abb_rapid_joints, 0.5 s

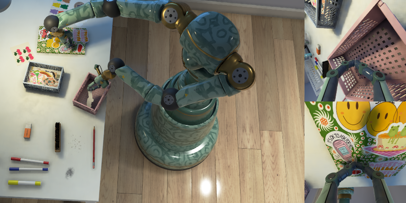R joints 48 61 -37 48 -104 101 -70, 334 -474 18, -27 24 -93, -67 -74 1, 0, tips 0 -2 96, 0 3 96. L joints 65 -23 -86 60 20 -72 68, 415 -246 46, 59 -22 -78, -73 26 -63, 0, tips 0 3 96, 0 -3 96. Torso joints 302. Camera 865 349 1669, -34 -22 -91, -72 68 11
T_ROB_R: MoveAbsJ [47.6,61.1,-37.4,47.6,-103.9,100.8,-69.9], vmax, fine, tool0;
T_ROB_R: g_MoveTo 0.0;
T_ROB_R: Set_thumb [0.0,-2.1,95.5];
T_ROB_R: Set_index [0.0,3.1,95.8];
T_ROB_L: MoveAbsJ [64.5,-22.7,-85.8,59.9,20.2,-71.7,68.1], vmax, fine, tool0;
T_ROB_L: g_MoveTo 0.0;
T_ROB_L: Set_thumb [0.0,2.9,95.8];
T_ROB_L: Set_index [0.0,-3.0,96.1];
Set_torso [302.5];

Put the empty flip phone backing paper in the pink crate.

T_ROB_R: MoveAbsJ [49.0,60.3,-39.9,49.8,-107.6,101.8,-65.9], vmax, fine, tool0;
T_ROB_R: Set_thumb [0.0,-5.4,95.8];
T_ROB_R: Set_index [0.0,6.5,96.2];
T_ROB_L: Set_thumb [0.0,6.4,96.0];
T_ROB_L: Set_index [0.0,-6.3,96.3];
